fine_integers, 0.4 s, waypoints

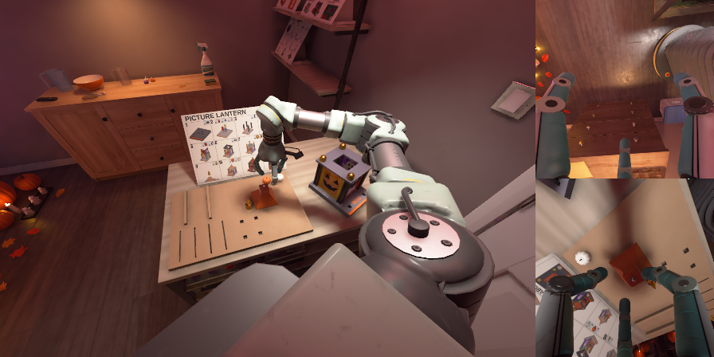R 461 -388 152, 0 0 -100, 0 100 0, 56, tips 0 -36 147, 31 18 147, -31 18 146. L 308 503 277, 0 0 -100, 0 -100 0, 142, tips 0 82 147, 71 -41 147, -71 -41 147. Base. Head -40 46. Camera 86 -51 652, 53 -45 -72, -65 -76 0
46141,-38782,15239,-36,-31397,-9,5610,0,-3621,14655,3107,1796,14681,-3116,1813,14649,30810,50258,27676,31407,0,-39,14210,0,8201,14657,7109,-4105,14653,-7110,-4104,14652,0,0,0,-7011,7996

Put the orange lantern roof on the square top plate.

47171,-35976,12620,1566,-31338,-2,5614,0,-3600,14651,3134,1830,14693,-3132,1842,14661,30822,50289,27654,31412,0,-36,14210,0,8202,14656,7110,-4106,14652,-7111,-4105,14652,10,-4,0,-7003,7997
